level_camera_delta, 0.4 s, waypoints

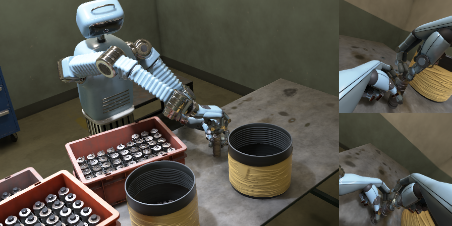R 98 871 1439, 0 100 0, 93 0 38, 9, tips 16 76 127, 25 101 128, 7 102 127, -9 63 62, -21 62 55. L 101 938 1446, 7 53 -84, -99 -8 -13, 30, tips 16 -61 127, 26 -107 127, 6 -108 127, -10 -64 58, -22 -63 51. Camera 1793, -5 47 88, 99 10 0

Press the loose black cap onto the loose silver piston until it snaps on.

R501502502500500500491t500503499i500500500m500498499r499501500l501499500 L500500500500500500485t500496500i499503499m501503500r500499500l501500500
